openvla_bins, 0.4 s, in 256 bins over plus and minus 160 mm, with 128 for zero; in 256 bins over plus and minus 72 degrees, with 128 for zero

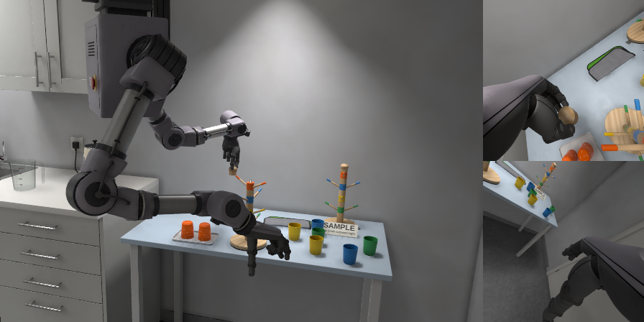R 73 276 1166, 20 97 14, 77 -25 58, 96, tips 15 -12 123, 26 105 124, 5 106 125, -11 40 66, -27 37 59. L -37 30 1938, -10 99 -8, -14 -9 -99, 32, tips 15 -22 124, 22 -69 125, 5 -69 125, -12 -43 55, -28 -40 50. Base. Camera 1568, 3 -98 -22

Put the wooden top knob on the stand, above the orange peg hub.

128 128 128 128 128 128 255 128 128 128 128 128 128 128 128 128 128 128 128 128 128 128 162 114 77 133 94 122 47 128 128 128 128 128 128 128 128 128 128 128 128 128 128 128 128 128 128
